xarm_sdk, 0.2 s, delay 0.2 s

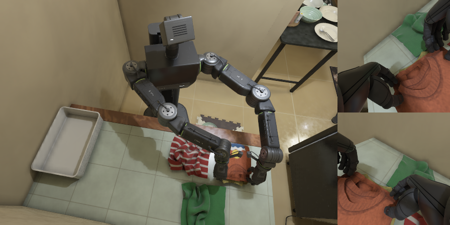R 624 181 930, -10 32 -94, 92 -34 -21, 24, tips 13 21 105, 17 57 105, 4 57 105, -10 58 102, -23 60 92. L 658 304 929, -22 -1 -98, -94 28 21, 26, tips 12 -20 104, 18 -58 105, 3 -59 105, -10 -59 102, -23 -61 92. Base. Camera 738 -148 1909, -45 10 -89, 17 99 2
right.set_servo_cartesian([624.2, 180.5, 929.7, -167.3, -15.2, 66.3])
right.set_gripper_position(248)
right.move_thumb(12.8, 21.2, 104.7)
right.move_index(17.5, 57.3, 105.1)
right.move_middle(3.6, 57.5, 105.1)
right.move_ring(-10.1, 58.2, 101.9)
right.move_little(-23.2, 60.1, 91.9)
left.set_servo_cartesian([658.3, 303.7, 929.1, 167.9, -3.9, -106.1])
left.set_gripper_position(277)
left.move_thumb(12.5, -19.7, 104.4)
left.move_index(17.7, -58.3, 105.4)
left.move_middle(3.5, -58.7, 105.3)
left.move_ring(-10.4, -59.1, 102.3)
left.move_little(-23.1, -60.8, 91.9)
base.move(0.0, 0.0, 0.0)

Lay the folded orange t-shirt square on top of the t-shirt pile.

right.set_servo_cartesian([622.4, 180.6, 924.8, -167.3, -15.2, 66.3])
right.set_gripper_position(251)
right.move_thumb(12.9, 20.9, 104.7)
right.move_index(17.4, 56.9, 105.5)
right.move_middle(3.6, 57.4, 105.1)
right.move_ring(-10.1, 58.1, 101.9)
right.move_little(-23.1, 60.2, 91.9)
left.set_servo_cartesian([658.1, 303.2, 925.1, 168.0, -3.9, -106.1])
left.set_gripper_position(273)
left.move_thumb(13.1, -19.6, 105.1)
left.move_index(17.7, -58.4, 105.4)
left.move_middle(3.5, -58.2, 105.5)
left.move_little(-23.1, -61.1, 91.9)
base.move(0.2, 0.0, 0.0)
